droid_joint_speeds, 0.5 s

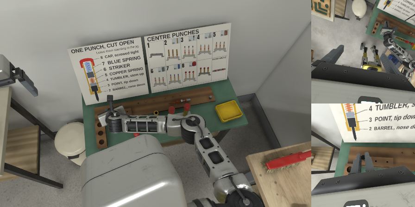R joints 69 3 -91 69 27 -61 -107, 602 56 92, 70 11 -71, 15 -99 0, 12. L joints 145 23 -129 50 -45 113 -161, 472 254 540, 0 0 -100, 0 -100 0, 110. Torso joints 467. Base. Camera 102 -10 1024, 44 -14 -89, -31 -95 0

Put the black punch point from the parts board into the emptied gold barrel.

[0.15, 0.56, 0.09, 0.85, 0.16, -0.28, -0.04, 0.93, 0.00, 0.00, 0.00, 0.00, 0.00, 0.00, 0.00, 0.00, 0.000, 0.000, 0.000, 0.000]
